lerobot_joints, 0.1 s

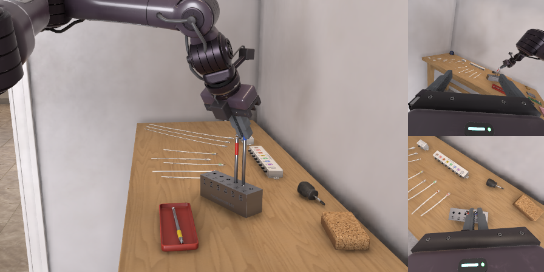R joints 105 -7 94 107 67 -17 29, 443 -587 181, 44 -35 -83, -63 -78 0, 7. L joints 11 35 9 136 -60 0 -100, 452 70 330, 49 -87 -7, -84 -50 20, 110. Torso joints 724. Camera -453 -520 409, 97 2 -26, 2 -100 0
{"right_j1.pos": 104.6, "right_j2.pos": -7.3, "right_j3.pos": 94.1, "right_j4.pos": 107.2, "right_j5.pos": 67.3, "right_j6.pos": -17.0, "right_j7.pos": 29.5, "right_grip.pos": 6, "left_j1.pos": 10.8, "left_j2.pos": 34.7, "left_j3.pos": 8.5, "left_j4.pos": 135.8, "left_j5.pos": -59.9, "left_j6.pos": 0.1, "left_j7.pos": -100.4, "left_grip.pos": 100, "t1.pos": 724.3}

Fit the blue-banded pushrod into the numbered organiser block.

{"right_j1.pos": 103.0, "right_j2.pos": -7.2, "right_j3.pos": 95.6, "right_j4.pos": 107.1, "right_j5.pos": 65.9, "right_j6.pos": -18.7, "right_j7.pos": 30.1, "right_grip.pos": 0, "left_j1.pos": 10.8, "left_j2.pos": 34.7, "left_j3.pos": 8.5, "left_j4.pos": 135.8, "left_j5.pos": -59.9, "left_j6.pos": 0.1, "left_j7.pos": -100.4, "left_grip.pos": 100, "t1.pos": 724.3}
